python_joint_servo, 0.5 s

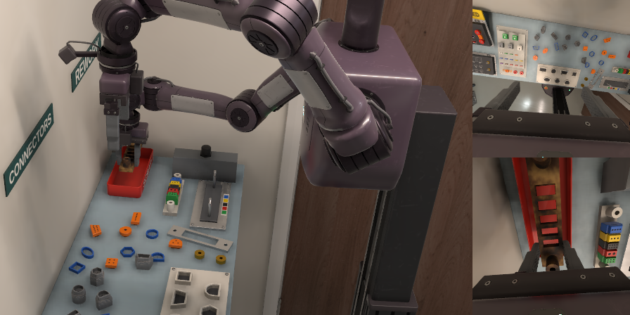R joints 34 17 21 51 -38 -87 -76, 577 -434 94, 0 0 -100, -100 5 0, 39. L joints 147 19 -133 89 -75 53 145, 511 151 521, 0 0 -100, 0 -100 0, 110. Torso joints 928. Base. Camera 330 1284 1138, -3 -86 -51, -100 -1 7
right.servo_j([0.586, 0.296, 0.363, 0.887, -0.665, -1.520, -1.322])
right.gripper.move(0.039)
left.servo_j([2.573, 0.328, -2.325, 1.546, -1.311, 0.927, 2.539])
left.gripper.move(0.110)
torso.move(0.928)
base.move(0.000, 0.000, 0.000)

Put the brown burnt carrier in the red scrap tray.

right.servo_j([0.595, 0.329, 0.262, 0.745, -0.602, -1.368, -1.350])
right.gripper.move(0.000)
left.servo_j([2.570, 0.327, -2.326, 1.543, -1.310, 0.927, 2.538])
base.move(0.000, 0.000, 0.001)
